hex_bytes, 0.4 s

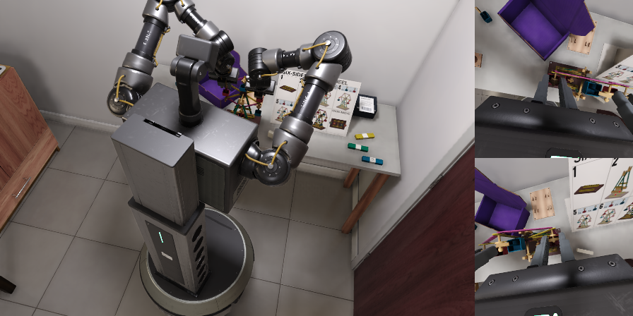R 138 966 1056, 12 83 55, 98 0 -21, 20. L -4 968 1090, 8 93 36, 98 0 -21, 21. Base. Camera 1174, 4 80 60, 100 -5 0

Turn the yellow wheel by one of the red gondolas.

7F67F281F800800800D71800800800800800800D4F800800800
